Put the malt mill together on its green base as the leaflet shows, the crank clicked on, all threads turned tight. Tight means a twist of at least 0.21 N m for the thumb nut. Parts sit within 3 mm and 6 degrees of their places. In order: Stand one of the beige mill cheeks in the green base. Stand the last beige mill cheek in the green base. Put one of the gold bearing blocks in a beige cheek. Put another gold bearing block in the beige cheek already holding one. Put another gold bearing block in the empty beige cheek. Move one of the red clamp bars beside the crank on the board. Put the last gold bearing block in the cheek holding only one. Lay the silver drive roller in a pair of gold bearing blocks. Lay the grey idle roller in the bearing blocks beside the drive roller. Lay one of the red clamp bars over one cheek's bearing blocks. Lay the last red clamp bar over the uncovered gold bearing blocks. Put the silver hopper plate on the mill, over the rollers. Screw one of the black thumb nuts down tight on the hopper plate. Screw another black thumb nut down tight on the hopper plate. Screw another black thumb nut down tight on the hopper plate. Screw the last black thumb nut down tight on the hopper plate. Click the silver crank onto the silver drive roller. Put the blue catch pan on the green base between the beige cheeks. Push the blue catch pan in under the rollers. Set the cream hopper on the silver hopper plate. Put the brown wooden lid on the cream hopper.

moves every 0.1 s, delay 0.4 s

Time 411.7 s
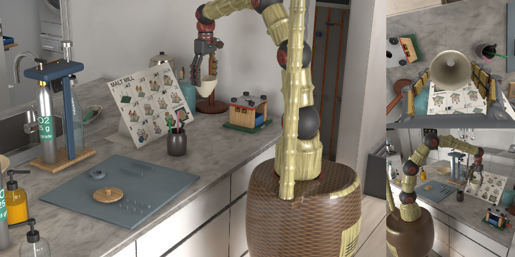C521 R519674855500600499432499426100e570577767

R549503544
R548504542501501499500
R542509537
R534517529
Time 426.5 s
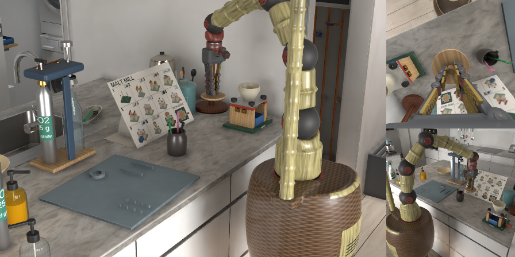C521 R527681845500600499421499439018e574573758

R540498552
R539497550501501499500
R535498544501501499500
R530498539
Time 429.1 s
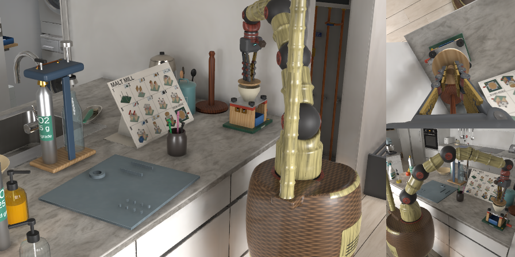C521 R568684898500600500419500442018e584593796

R501503498
R500503498
R500501498
hold
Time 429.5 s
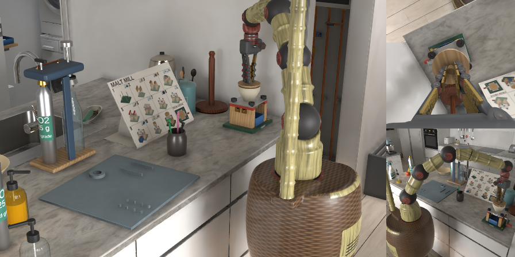C521 R568686898500600500419500442018e584594796

hold
R500499498500501500512
hold
R500498499500500500500
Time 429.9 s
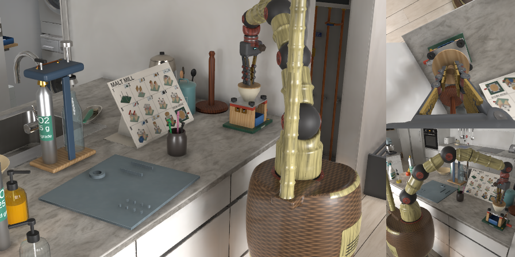C521 R568688898500600500419500442018e584594796

hold
hold
hold
hold
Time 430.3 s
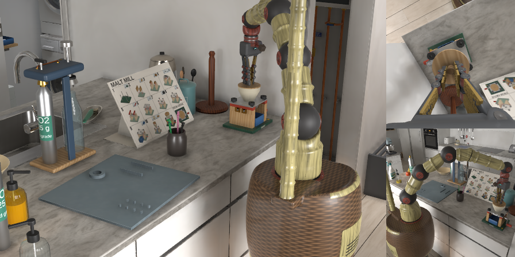C521 R568688898500600500418500442018e584594797

R501498498
R501492498500500500530
R500482498
R503470496
R509462491
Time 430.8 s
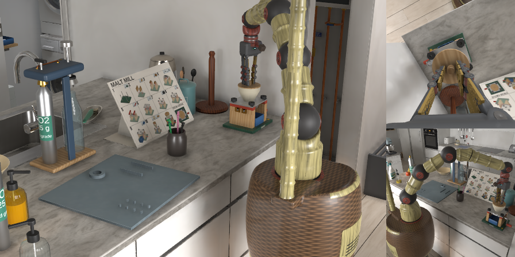C521 R568688898500600500418500442030e584594797

R519462485
R529472479
R533483476
R530489478
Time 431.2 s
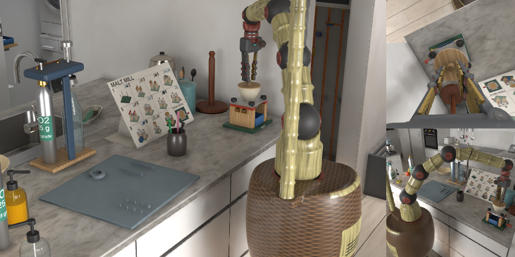C521 R568683898500600500418500442030e584592795

R522492483
R514494488
R508496493
R504497496
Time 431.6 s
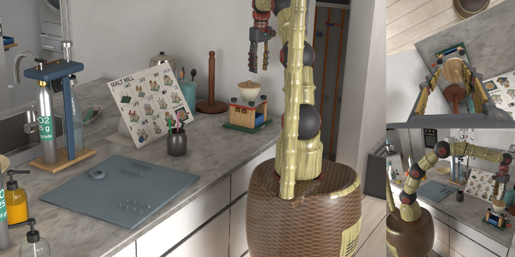C521 R579670890500600500418500442059e590584787

hold
hold
hold
hold
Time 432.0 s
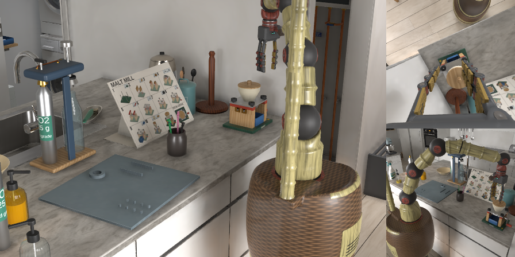C521 R586668885500600500418500442060e592581782

hold
hold
hold
hold
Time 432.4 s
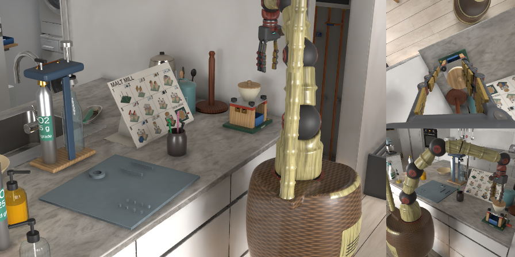C521 R586668885500600500418500442060e593581782

hold
hold
hold
hold
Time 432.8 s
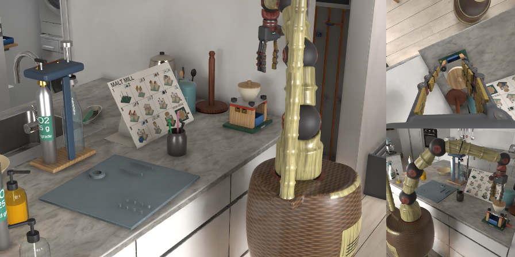C521 R586668885500600500418500442060e593581782

done
